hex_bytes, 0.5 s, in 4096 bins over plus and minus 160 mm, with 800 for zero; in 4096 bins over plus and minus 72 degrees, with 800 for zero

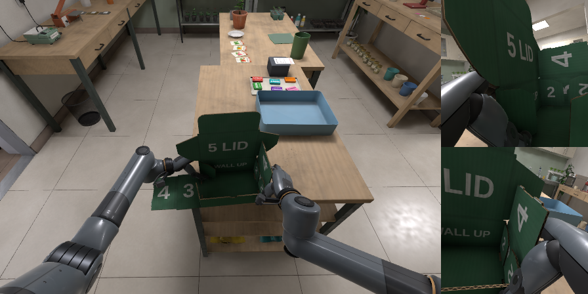R 143 593 356, -33 88 33, 35 -21 91, 96, tips 17 -13 122, 29 104 123, 6 107 125, -18 107 121. L -41 627 445, 80 59 -8, -51 61 -61, 48, tips 20 -16 122, 27 -82 125, 6 -81 124, -16 -81 121. Base. Head 0 49. Camera 1439, 0 75 66, 100 0 0

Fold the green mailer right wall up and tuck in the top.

81482A7A67AC7CC7CE0008008008007FD79781F800800800800800800800800800800800800C9B82F76C7F68018358038008347FA7FA81B801800800800800800
